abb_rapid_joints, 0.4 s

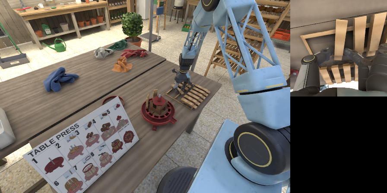R joints 34 48 -11 106 13 26 53, 531 -443 30, -1 -5 -100, -26 -97 5, 27, tips 0 -26 176, 30 122 159, 0 24 178, -30 119 162. Torso joints 553. Camera 219 372 744, 46 -55 -70, -76 -65 2
MoveAbsJ [33.7,47.9,-10.9,106.2,12.7,25.8,52.5], vmax, fine, tool0;
g_MoveTo 27.1;
Set_thumb [0.0,-25.9,175.9];
Set_index [30.3,122.2,159.3];
Set_middle [0.0,24.5,178.0];
Set_ring [-30.3,118.9,162.1];
Set_torso [553.3];

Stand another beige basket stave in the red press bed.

MoveAbsJ [35.3,46.3,-9.5,107.7,13.3,23.3,51.0], vmax, fine, tool0;
g_MoveTo 23.6;
Set_thumb [0.0,-24.3,175.9];
Set_index [30.3,124.0,157.5];
Set_middle [0.0,23.0,178.0];
Set_ring [-30.3,123.4,158.1];
